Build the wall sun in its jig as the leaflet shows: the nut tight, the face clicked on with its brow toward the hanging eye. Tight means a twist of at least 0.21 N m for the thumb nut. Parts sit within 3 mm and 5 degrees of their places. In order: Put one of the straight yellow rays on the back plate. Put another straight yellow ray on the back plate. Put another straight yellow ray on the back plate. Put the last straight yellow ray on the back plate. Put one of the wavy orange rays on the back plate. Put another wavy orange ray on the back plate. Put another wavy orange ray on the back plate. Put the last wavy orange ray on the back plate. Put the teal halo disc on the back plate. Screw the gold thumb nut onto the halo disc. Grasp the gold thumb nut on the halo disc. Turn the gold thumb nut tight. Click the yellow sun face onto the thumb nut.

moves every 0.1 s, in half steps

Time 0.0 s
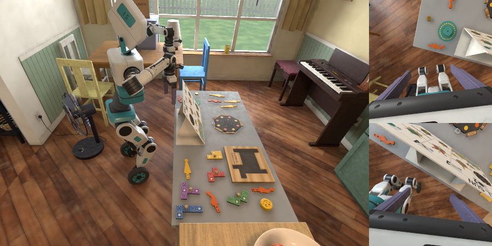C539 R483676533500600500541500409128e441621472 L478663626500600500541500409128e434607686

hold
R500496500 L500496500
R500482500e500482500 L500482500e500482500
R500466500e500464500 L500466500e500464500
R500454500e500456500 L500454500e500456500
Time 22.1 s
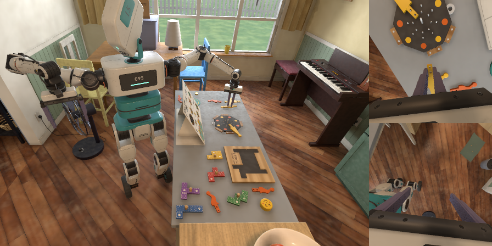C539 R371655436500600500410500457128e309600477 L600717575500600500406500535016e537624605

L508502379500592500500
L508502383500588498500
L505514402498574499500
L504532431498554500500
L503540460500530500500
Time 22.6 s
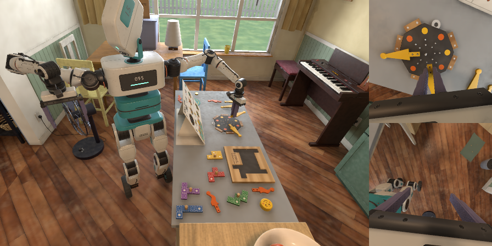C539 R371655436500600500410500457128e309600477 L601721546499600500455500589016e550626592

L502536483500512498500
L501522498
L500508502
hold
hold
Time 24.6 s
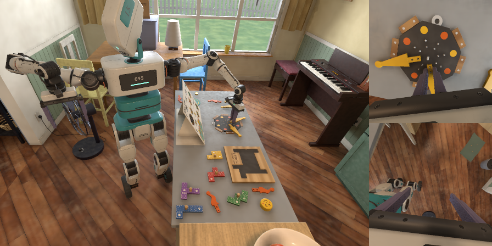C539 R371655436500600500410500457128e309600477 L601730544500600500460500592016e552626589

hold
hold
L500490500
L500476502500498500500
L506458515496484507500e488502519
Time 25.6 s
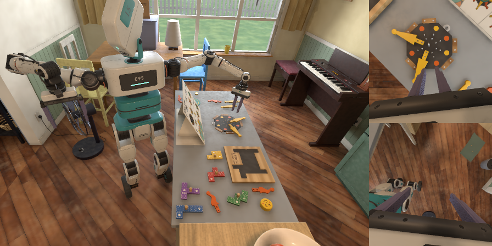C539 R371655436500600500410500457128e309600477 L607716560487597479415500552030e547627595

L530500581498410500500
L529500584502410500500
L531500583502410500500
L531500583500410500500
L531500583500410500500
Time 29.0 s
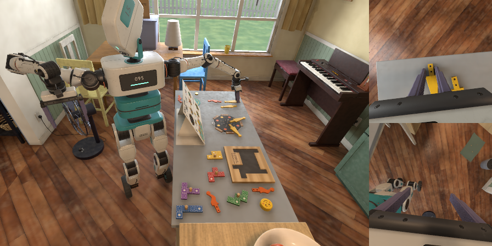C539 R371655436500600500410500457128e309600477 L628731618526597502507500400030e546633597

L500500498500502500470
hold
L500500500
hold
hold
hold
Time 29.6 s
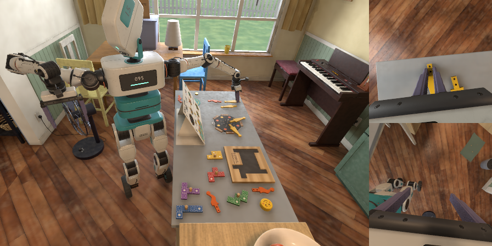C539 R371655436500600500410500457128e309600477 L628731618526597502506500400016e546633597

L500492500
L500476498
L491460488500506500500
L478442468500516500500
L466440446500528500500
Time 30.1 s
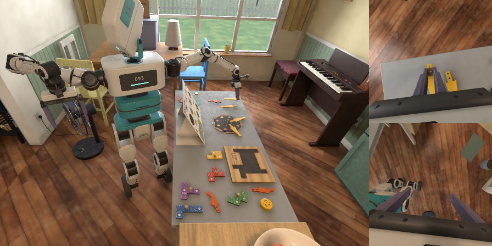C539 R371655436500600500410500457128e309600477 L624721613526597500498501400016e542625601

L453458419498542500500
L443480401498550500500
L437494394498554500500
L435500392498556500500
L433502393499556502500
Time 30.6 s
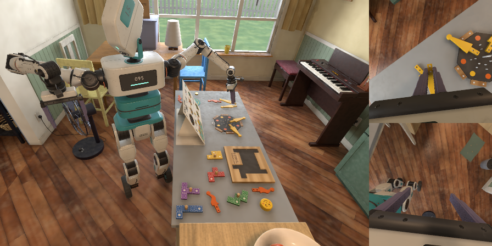C539 R371655436500600500410500457128e309600477 L608717586523596488451501413016e530613609

L435502392499556502500
L435502392499556502500
L435502394499554502500
L439504400499552502500
L448514414498546500500
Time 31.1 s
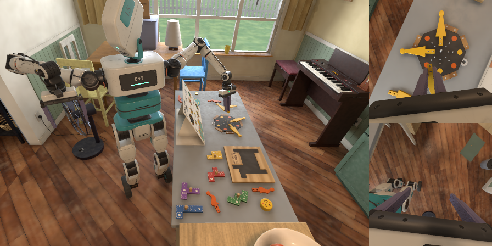C539 R371655436500600500410500457128e309600477 L590717557513597478414500449016e530611608

L462532437498532500500
L476542463500518500500
L490538484500508500500
L497524497
L500508502
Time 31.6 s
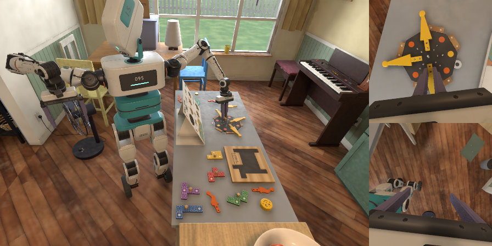C539 R371655436500600500410500457128e309600477 L586726550511597476408500460016e535613605

hold
L500500500
hold
L500502500
L502504500500502502500
L502508500
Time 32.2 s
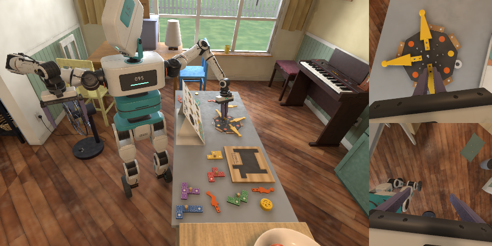C539 R371655436500600500410500457128e309600477 L586727550510597476408500461016e536614605

L500510498
L500512500
L500510500
L500506500
hold
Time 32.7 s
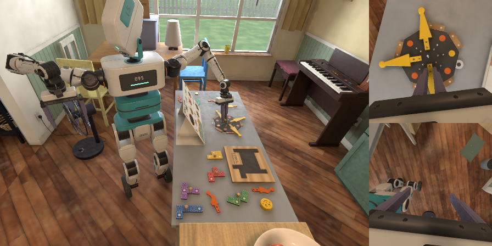C539 R371655436500600500410500457128e309600477 L586729550510597476408500461016e537615604

hold
L500504500500500500514
hold
hold
hold
L500500500
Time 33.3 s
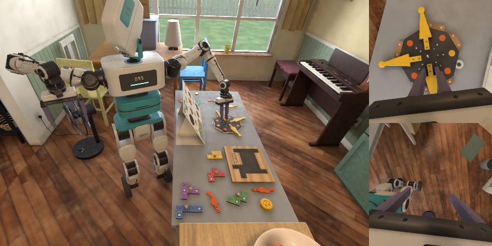C539 R371655436500600500410500457128e309600477 L586729550510597476408500461030e537615604

L500488500
L503474503502498500500
L511456518512486505500
L521442536524472515500
L536454561529454520500
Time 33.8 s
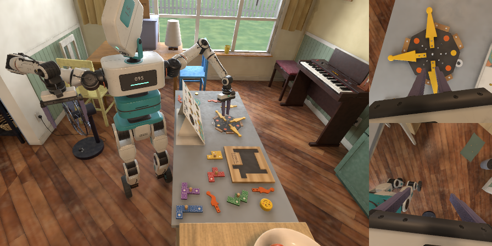C539 R371655436500600500410500457128e309600477 L589720554507599487413500451030e537611603

L549476581525436519500
L556492593514426513500
L559498597505424505500
L559500599502424500500
L559502597500424500500
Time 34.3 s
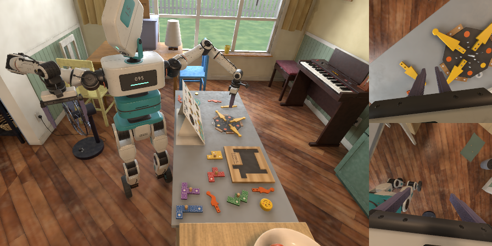C539 R371655436500600500410500457128e309600477 L604717579500600500464500407030e542612599

L557508591500428500500
L553516582501436498500
L537522561503452497500
L524522537502472500500
L511514520502488500500
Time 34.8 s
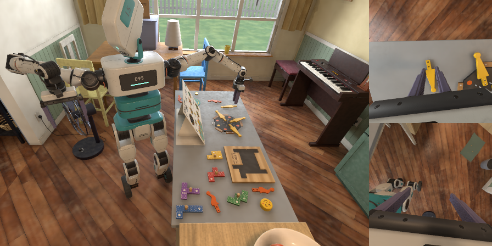C539 R371655436500600500410500457128e309600477 L616721598499600499516500401030e549620593

hold
L500502502
hold
hold
L500508500
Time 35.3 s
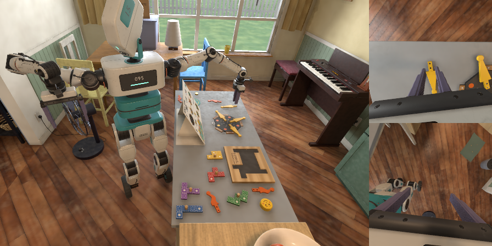C539 R371655436500600500410500457128e309600477 L616722599500600500517500401030e549621592

L500516500
L502532500
L502544500
L500538500
L500524500
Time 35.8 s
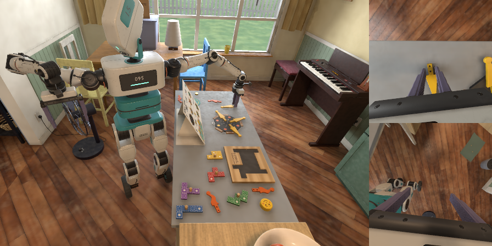C539 R371655436500600500410500457128e309600477 L616731599499600500517500401030e552625589

L500512500
L500504500
hold
hold
L500500500500500498470
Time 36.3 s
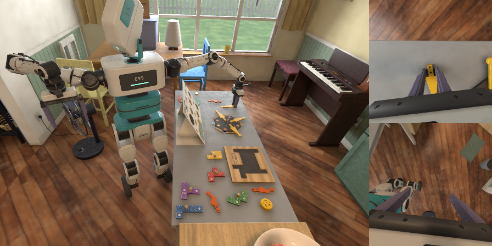C539 R371655436500600500410500457128e309600477 L616732599500600500517500401030e553626588

hold
hold
hold
hold
hold
L500498500
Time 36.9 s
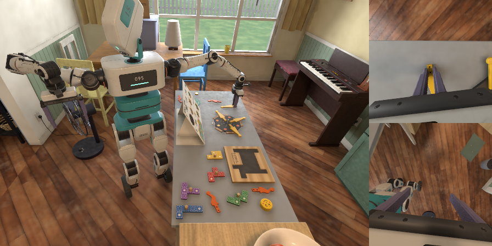C539 R371655436500600500410500457128e309600477 L616732599500600500517500401016e553626589

L500486498
L497472497
L487452482500498502500
L476434463500494502500
L466444436500492500500
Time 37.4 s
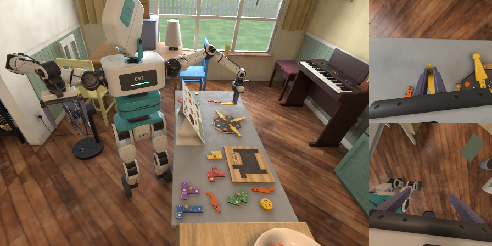C539 R371655436500600500410500457128e309600477 L613720593501600501520501402016e548618594

L452468415498492500500
L445488400498490500500e481468513
L444496396499490502500e489478505
L441500395499490502500
L441502395499488502500
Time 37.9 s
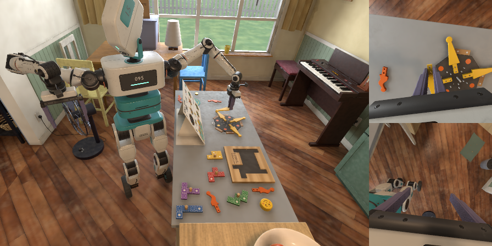C539 R371655436500600500410500457128e309600477 L597717566501600501529501404016e543609597

L441500395498488500500
L442500397498488500500
L445504402499490502500
L449508409499490502500
L461524431498492500500
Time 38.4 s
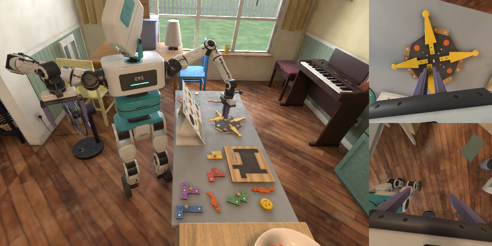C539 R371655436500600500410500457128e309600477 L582719539501600501538500408016e548609592

L475540457498496500500
L488540478
L497530495
L498516500
hold
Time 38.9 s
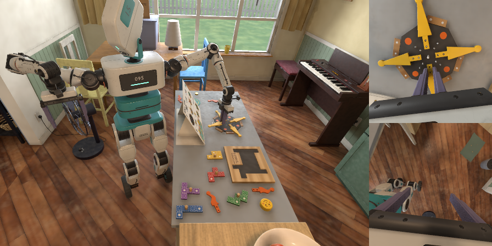C539 R371655436500600500410500457128e309600477 L580727535500600500539500408016e552614588

hold
L502502500
L504506499
L502510500
L500512500
L500512500
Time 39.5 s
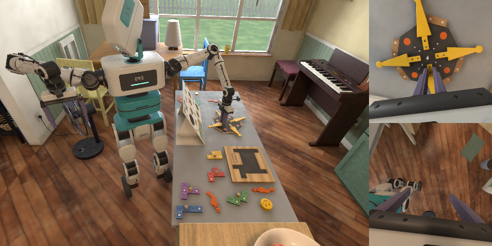C539 R371655436500600500410500457128e309600477 L580729535500600500539500408016e553615587

L500508500
L500504500
hold
hold
L500500500500500500514
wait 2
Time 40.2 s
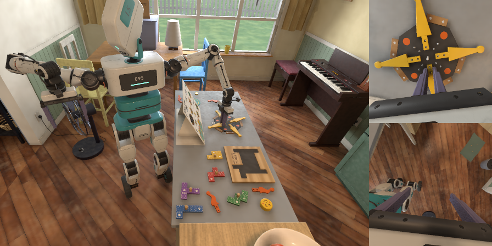C539 R371655436500600500410500457128e309600477 L580730535500600500539500408022e553615586

hold
hold
hold
L500492500
L500476502
L500456518500504500500e478480526
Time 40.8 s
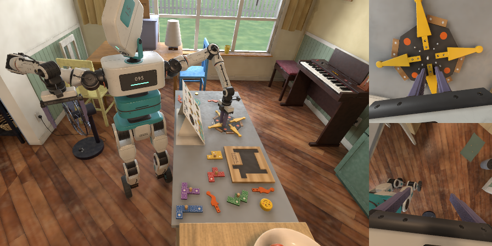C539 R371655436500600500410500457128e309600477 L580728535500600500539500408030e552614587

L503438545500508500500
L504444575500514502500
L506470601500520502500
L507490620500524500500
L508498626500526500500
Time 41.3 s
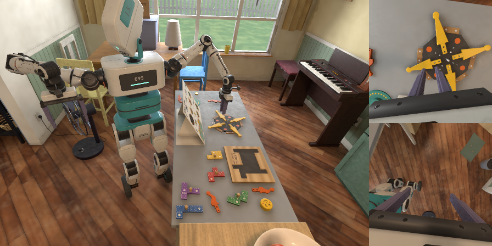C539 R371655436500600500410500457128e309600477 L582717558500600500525500403030e539603598

L508500628500526500500e451492537
L507500628500526502500e454504538
L507500628502526500500e455510536
L508500628502526500500
L508502624502526500500
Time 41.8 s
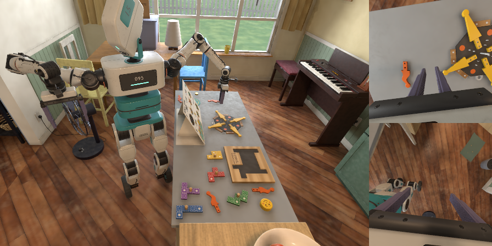C539 R371655436500600500410500457128e309600477 L584717593500600499500499400030e526604609

L508510615502526500500
L507518595502520500500
L503524565502514500500
L502520534502508500500
L501510512
